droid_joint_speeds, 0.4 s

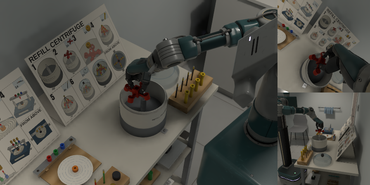R joints 85 52 -95 116 52 -62 61, 538 -106 215, -1 1 -100, 97 24 -1, 9, tips 15 30 124, 16 63 125, 7 45 63, -10 42 56, -22 42 51. Torso joints 753. Base. Camera -114 509 1169, 49 -47 -74, -68 -73 1

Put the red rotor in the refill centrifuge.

[0.02, 0.15, -0.03, -0.11, 0.04, 0.08, -0.08, 1.00, 0.000, 0.000, 0.000, 0.000, 0.000, 0.000, 0.000, 0.000, 0.000, 0.000, 0.000, 0.000, 0.000, 0.000, 0.000, -0.003, 0.000, 0.000, 0.000]
